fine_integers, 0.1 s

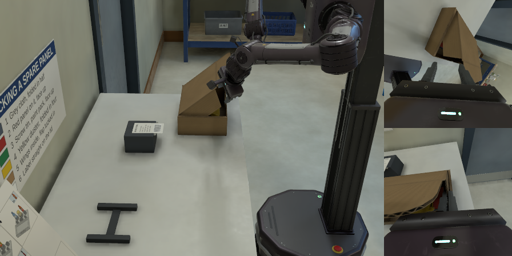R 469 -163 948, 80 -1 -60, -3 -100 -2, 2. L 448 170 1013, 18 -65 -74, 38 -65 66, 54. Base. Camera 514 1660 1714, 3 -87 -50, -100 -3 0
46872,-16292,94822,-27988,507,-14083,208,44830,16994,101328,23377,5525,329,5373,0,0,0

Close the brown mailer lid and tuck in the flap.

46931,-16288,94760,-27978,538,-14044,0,44794,16289,102070,21200,5811,-1677,5372,4,22,-2
